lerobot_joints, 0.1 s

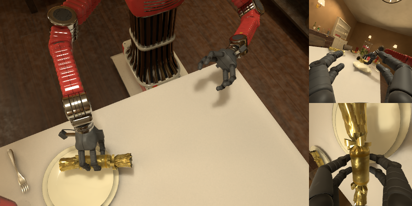R joints 114 50 -109 48 -82 62 25, 748 -566 877, 46 -9 -89, -78 44 -45, 39, tips 18 -29 146, 18 26 146, -18 27 146, -18 -28 146. L joints 66 25 -56 94 -58 8 -127, 668 -75 992, 46 -86 22, -85 -35 40, 85, tips 18 51 146, 18 -50 146, -18 -50 146, -18 50 147. Torso joints 271. Camera 1039 -497 1748, -42 22 -88, 42 91 2
{"right_j1.pos": 114.2, "right_j2.pos": 49.8, "right_j3.pos": -109.1, "right_j4.pos": 47.8, "right_j5.pos": -81.9, "right_j6.pos": 61.8, "right_j7.pos": 24.8, "right_grip.pos": 31, "right_thumb_x.pos": 18.4, "right_thumb_y.pos": -28.5, "right_thumb_z.pos": 146.2, "right_index_x.pos": 18.4, "right_index_y.pos": 26.3, "right_index_z.pos": 146.2, "right_middle_x.pos": -18.4, "right_middle_y.pos": 27.1, "right_middle_z.pos": 146.2, "right_ring_x.pos": -18.4, "right_ring_y.pos": -27.7, "right_ring_z.pos": 146.4, "left_j1.pos": 66.1, "left_j2.pos": 25.1, "left_j3.pos": -56.1, "left_j4.pos": 93.5, "left_j5.pos": -58.4, "left_j6.pos": 8.2, "left_j7.pos": -127.0, "left_grip.pos": 67, "left_thumb_x.pos": 18.3, "left_thumb_y.pos": 51.0, "left_thumb_z.pos": 146.2, "left_index_x.pos": 18.4, "left_index_y.pos": -49.8, "left_index_z.pos": 146.2, "left_middle_x.pos": -18.4, "left_middle_y.pos": -50.3, "left_middle_z.pos": 146.4, "left_ring_x.pos": -18.4, "left_ring_y.pos": 50.3, "left_ring_z.pos": 146.7, "t1.pos": 271.3}

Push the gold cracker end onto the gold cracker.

{"right_j1.pos": 112.1, "right_j2.pos": 49.1, "right_j3.pos": -110.7, "right_j4.pos": 43.9, "right_j5.pos": -85.8, "right_j6.pos": 58.3, "right_j7.pos": 25.8, "right_grip.pos": 19, "right_thumb_x.pos": 18.4, "right_thumb_y.pos": -17.3, "right_thumb_z.pos": 143.8, "right_index_x.pos": 18.4, "right_index_y.pos": 9.9, "right_index_z.pos": 141.8, "right_middle_x.pos": -18.4, "right_middle_y.pos": 10.7, "right_middle_z.pos": 141.7, "right_ring_x.pos": -18.4, "right_ring_y.pos": -10.5, "right_ring_z.pos": 141.7, "left_j1.pos": 66.1, "left_j2.pos": 25.1, "left_j3.pos": -56.0, "left_j4.pos": 93.5, "left_j5.pos": -58.4, "left_j6.pos": 8.2, "left_j7.pos": -127.1, "left_grip.pos": 68, "left_thumb_x.pos": 18.3, "left_thumb_y.pos": 51.2, "left_thumb_z.pos": 146.2, "left_index_x.pos": 18.4, "left_index_y.pos": -49.3, "left_index_z.pos": 146.2, "left_middle_x.pos": -18.4, "left_middle_y.pos": -50.7, "left_middle_z.pos": 146.3, "left_ring_x.pos": -18.4, "left_ring_y.pos": 50.8, "left_ring_z.pos": 146.7, "t1.pos": 271.3}
